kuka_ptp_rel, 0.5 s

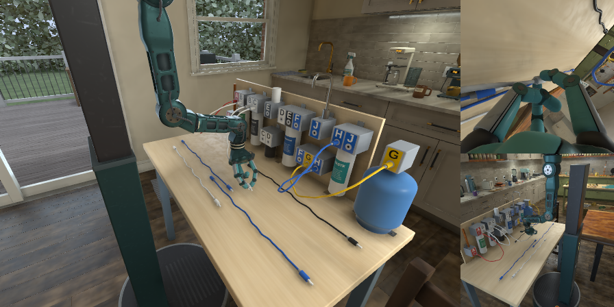R joints 6 -5 83 -4 -78 94, 317 -137 46, -11 -69 -72, -13 -71 69, 22, tips 0 29 107, 12 7 152, -13 7 152. Torso joints 839. Base. Camera -134 -735 579, 47 75 -46, 85 -53 0

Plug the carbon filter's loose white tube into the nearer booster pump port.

PTP_REL {A1 -6.68, A2 -2.56, A3 13.36, A4 0.89, A5 -8.57, A6 -13.50}
GRIP(7.2)
